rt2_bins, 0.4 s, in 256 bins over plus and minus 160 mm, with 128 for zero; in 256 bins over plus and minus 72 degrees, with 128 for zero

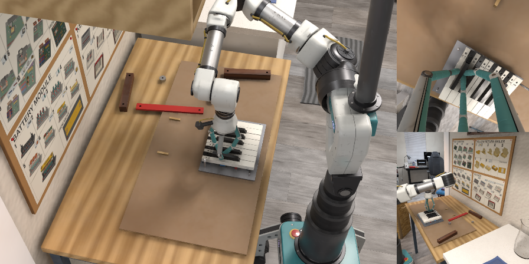R 389 -77 60, 2 0 -100, -21 -98 0, 7, tips 0 -14 199, 5 5 198, -6 5 198. Base. Camera 419 1043 1513, 3 -64 -77, -100 -3 -1

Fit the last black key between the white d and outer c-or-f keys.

0 128 128 127 128 128 128 240 128 117 131 130 135 129 124 135 130 128 128 128
